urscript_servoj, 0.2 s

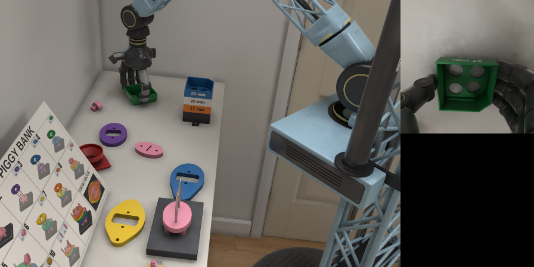R joints -19 49 -3 88 3 43 28, 779 216 35, 0 0 -100, 97 -23 0, 86, tips 0 -57 176, 30 52 178, 0 52 178, -30 52 178. Torso joints 524. Camera -437 1072 866, 59 -58 -56, -66 -75 7
servoj([-0.3262, 0.8559, -0.0506, 1.5361, 0.0554, 0.7518, 0.4892])
rq_move(111)
set_thumb([0.000, -0.057, 0.176])
set_index([0.030, 0.052, 0.178])
set_middle([0.000, 0.052, 0.178])
set_ring([-0.030, 0.052, 0.178])
set_torso([0.524])

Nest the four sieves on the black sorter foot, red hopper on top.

servoj([-0.3275, 0.8371, -0.0524, 1.5390, 0.0539, 0.7671, 0.4901])
rq_move(135)
set_thumb([0.000, -0.035, 0.174])
set_index([0.030, 0.038, 0.177])
set_middle([0.000, 0.039, 0.177])
set_ring([-0.030, 0.039, 0.177])
